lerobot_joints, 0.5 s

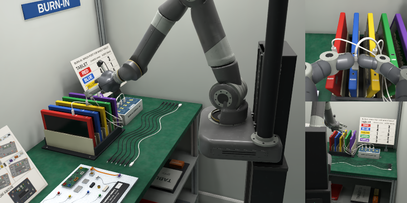R joints 19 14 7 131 7 -30 99, 675 -133 301, 86 -17 -49, -22 -97 -5, 4, tips 0 -15 159, 30 94 176, 0 12 161, -30 94 176. Torso joints 784. Base. Camera 108 1139 854, 19 -89 -41, -98 -18 -6
{"j1.pos": 19.2, "j2.pos": 14.0, "j3.pos": 6.8, "j4.pos": 131.2, "j5.pos": 6.9, "j6.pos": -30.0, "j7.pos": 99.3, "grip.pos": 3, "thumb_x.pos": 0.0, "thumb_y.pos": -14.9, "thumb_z.pos": 158.8, "index_x.pos": 30.3, "index_y.pos": 94.4, "index_z.pos": 176.3, "middle_x.pos": 0.0, "middle_y.pos": 12.4, "middle_z.pos": 160.6, "ring_x.pos": -30.3, "ring_y.pos": 94.4, "ring_z.pos": 176.3, "t1.pos": 784.1, "forward.pos": 0.0, "left.pos": 0.0, "turn_left.pos": 0.0}

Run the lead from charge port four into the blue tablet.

{"j1.pos": 15.5, "j2.pos": 33.0, "j3.pos": 5.8, "j4.pos": 126.6, "j5.pos": 22.6, "j6.pos": -66.8, "j7.pos": 99.9, "grip.pos": 0, "thumb_x.pos": 0.0, "thumb_y.pos": -1.1, "thumb_z.pos": 149.7, "index_x.pos": 30.3, "index_y.pos": 94.1, "index_z.pos": 176.4, "middle_x.pos": 0.0, "middle_y.pos": -7.2, "middle_z.pos": 148.2, "ring_x.pos": -30.3, "ring_y.pos": 94.1, "ring_z.pos": 176.4, "t1.pos": 784.2, "forward.pos": 0.1, "left.pos": 0.0, "turn_left.pos": 0.0}
